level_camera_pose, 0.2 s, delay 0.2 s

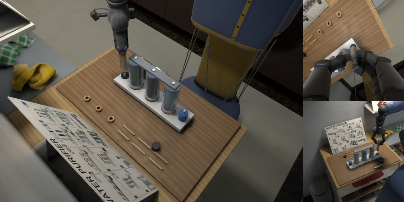R -87 563 633, 0 100 1, -15 -1 99, 13, tips 0 -19 176, 15 17 178, -15 17 178. Camera 760, 3 82 58, 100 -4 0
R478641408500600501485499599013t500500500i500500500m500500500

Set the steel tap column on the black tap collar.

R478647409500600500485500599000t500517492i500485494m500486495
